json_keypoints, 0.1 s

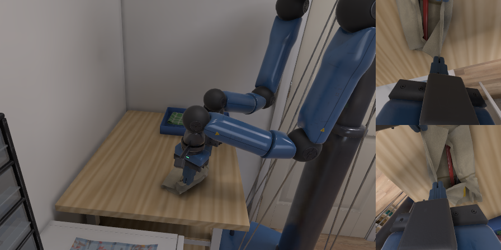R 385 84 81, 7 14 -99, 85 -52 -1, 2. L 443 198 82, 3 -10 -99, -82 57 -8, 2. Base. Camera 480 828 583, -3 -90 -44, -100 0 6
{"right": {"points": [376.3, 67.5, 199.5, 375.7, 89.9, 81.1, 394.1, 78.6, 80.8]}, "left": {"points": [439.9, 209.7, 200.9, 434.2, 204.2, 80.6, 452.3, 191.7, 82.4]}, "base": [0.0, 0.0, 0.000]}

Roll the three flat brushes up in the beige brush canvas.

{"right": {"points": [363.4, 71.5, 191.7, 363.3, 94.9, 73.5, 382.8, 83.2, 73.3]}, "left": {"points": [428.7, 219.7, 194.3, 423.1, 212.3, 74.1, 442.1, 199.6, 76.2]}, "base": [-0.2, 0.0, 0.000]}
